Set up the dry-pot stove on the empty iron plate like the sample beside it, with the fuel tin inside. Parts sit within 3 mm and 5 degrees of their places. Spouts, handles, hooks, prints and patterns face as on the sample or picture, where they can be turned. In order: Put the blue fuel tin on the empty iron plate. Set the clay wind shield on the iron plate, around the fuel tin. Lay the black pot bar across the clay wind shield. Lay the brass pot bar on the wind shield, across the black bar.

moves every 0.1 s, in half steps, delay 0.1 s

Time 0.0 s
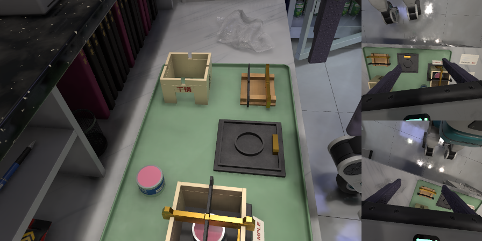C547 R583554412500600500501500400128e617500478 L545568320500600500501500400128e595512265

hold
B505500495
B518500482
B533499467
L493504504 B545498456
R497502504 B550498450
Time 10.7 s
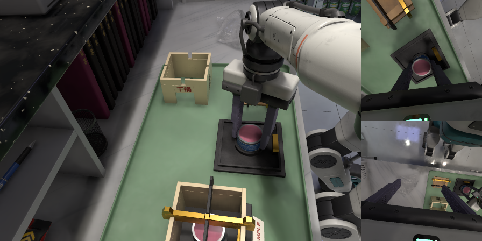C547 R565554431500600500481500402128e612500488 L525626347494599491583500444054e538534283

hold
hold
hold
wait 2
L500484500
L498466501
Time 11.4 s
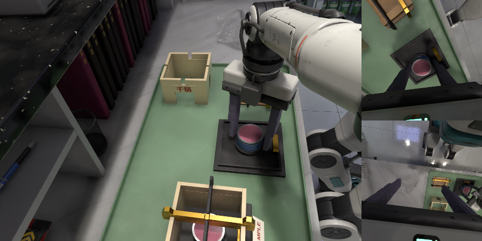C547 R565555431500600500481500402128e612500488 L525625347494599491583500444068e539534283

L495444507500504500500e506472499
L488428520502512499540e506460508
L477440537501524497540e496472527
L467462552501532497540
L461478559502536499540
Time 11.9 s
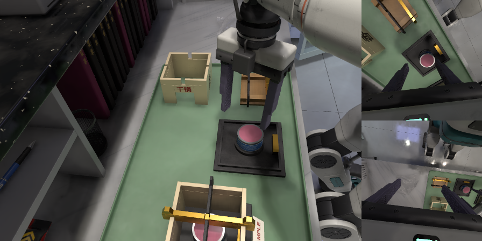C547 R565554431500600500481500402128e612500488 L520610355494600493573499432104e538527288

L461484562502536499524
L461486559500536500500
L461490559500536500500
L461492559502536499500
L461492559503536501500
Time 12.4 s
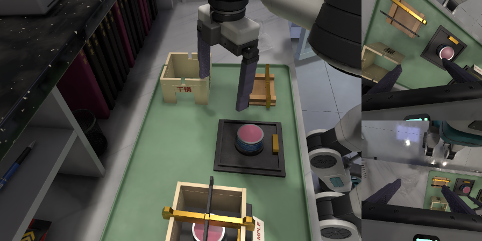C547 R565554431500600500481500402128e612500488 L510606372494600496545499411128e535529303

L461492559503538501500
L462492561502538499500
L464496560502536499500e500506564
L461496559502536499500
L461496559500536500500
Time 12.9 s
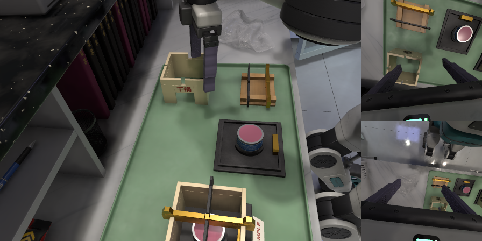C547 R565555431500600500481500402128e612500488 L499604388495600499511500401128e534532321

L463500558500536500500
L467504552501532502500
L472508540501526502500
L482514526501516502500
L490514515501508502500
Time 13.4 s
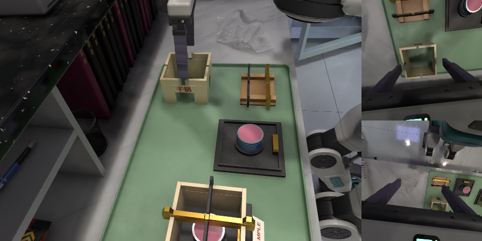C547 R565554431500600500481500402128e612500488 L492606401495600501485500401128e538538339

L494510506
L498504501
L500500500500500500500
hold
hold
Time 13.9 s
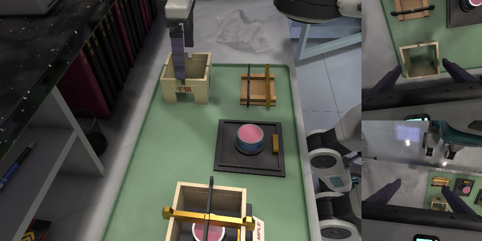C547 R565554431500600500481500402128e612500488 L491607402495600501483500401128e538539340

L501510502
L501522502
L501534502501502502500
L501540502
L500534500500500500500
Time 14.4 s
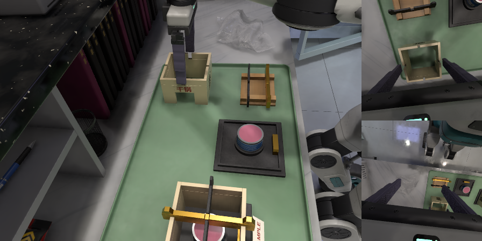C547 R565554431500600500481500402128e612500488 L492614402495600501482500402128e537542339

L499526498
L500518500
L500510500
hold
hold
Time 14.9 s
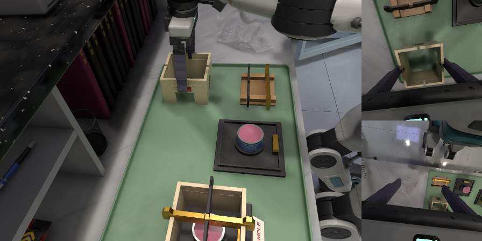C547 R565554431500600500481500402128e612500488 L492618402495600501483500402128e537545339

L500500500500500500460
L500500500500500500460
L500500500500500500460
hold
hold
L500500500500500500490
L500500500500500500490
L500500500500500500490
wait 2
